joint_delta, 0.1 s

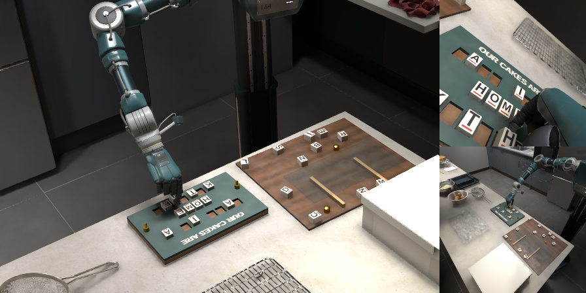R joints 30 82 -66 89 96 -18 -19, 462 -442 52, 1 1 -100, 96 27 1, 13, tips 15 27 124, 15 65 125, 6 45 62, -10 42 56, -22 42 51. Torso joints 888. Base. Camera 1990 -693 1268, -80 21 -57, 30 95 -7

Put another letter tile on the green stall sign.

R496492499491503506492487t501513496i502488496m500500500r500500500l500500500 B500500500
